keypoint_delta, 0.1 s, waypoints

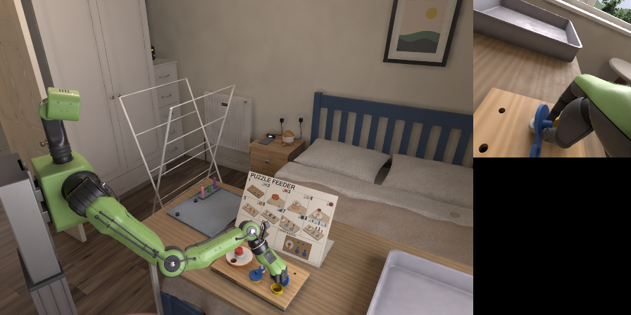R 141 934 894, 16 98 14, 65 0 -76, 3, tips 15 33 124, 16 59 125, 6 44 69, -10 41 61. Base. Camera 995, -1 44 90, 100 2 0

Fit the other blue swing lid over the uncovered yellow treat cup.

R499500500503500497497500504t501506498i501495499m500500498r500501499 B500500500
